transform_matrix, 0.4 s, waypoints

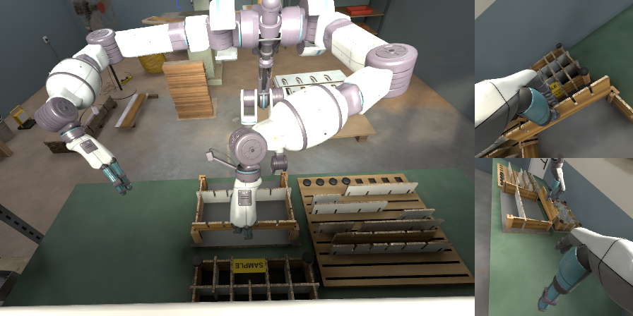R 624 -576 187, 0 0 -100, 66 75 0, 119, tips 21 -14 152, 30 130 154, 6 130 155. L 795 -142 152, -17 0 -99, -99 2 17, 1, tips 21 -47 153, 30 -68 154, 6 -69 154. Base. Camera 1139 -123 772, -70 -4 -71, 1 100 -6
right matrix: -0.750 0.661 0.000 0.624 0.661 0.750 -0.004 -0.576 -0.003 -0.003 -1.000 0.187; gripper: 0.119; thumb: 0.021 -0.014 0.152; index: 0.030 0.130 0.154; middle: 0.006 0.130 0.155
left matrix: -0.020 -0.985 -0.169 0.795 -1.000 0.021 -0.001 -0.142 0.005 0.169 -0.986 0.152; gripper: 0.001; thumb: 0.021 -0.047 0.153; index: 0.030 -0.068 0.154; middle: 0.006 -0.069 0.154
base: 0.000 0.000 0.000

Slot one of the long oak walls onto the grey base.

right matrix: -0.750 0.661 0.000 0.624 0.661 0.750 -0.004 -0.575 -0.003 -0.003 -1.000 0.186
left matrix: -0.005 -0.985 -0.171 0.791 -1.000 0.003 0.012 -0.140 -0.011 0.171 -0.985 0.154; gripper: 0.000; thumb: 0.022 -0.058 0.150; index: 0.030 -0.061 0.152; middle: 0.006 -0.065 0.153
